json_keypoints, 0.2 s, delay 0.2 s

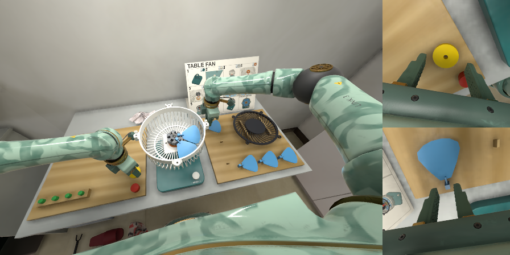R 535 -197 860, 0 0 -100, -100 2 0, 26. L 373 183 844, 0 0 -100, -74 -67 0, 66. Base. Camera 139 -17 1367, 59 -13 -79, -22 -98 0
{"right": {"points": [535.2, -196.9, 980.4, 557.7, -197.5, 860.4, 511.8, -196.5, 860.5]}, "left": {"points": [373.2, 183.1, 963.5, 341.6, 153.9, 843.5, 405.2, 212.0, 843.5]}, "base": [0.0, 0.0, 0.000]}

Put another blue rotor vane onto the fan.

{"right": {"points": [534.8, -197.0, 976.8, 558.0, -197.7, 856.8, 512.2, -196.5, 856.7]}, "left": {"points": [372.9, 183.3, 963.3, 341.3, 154.1, 843.3, 405.0, 212.1, 843.3]}, "base": [0.0, 0.1, 0.000]}
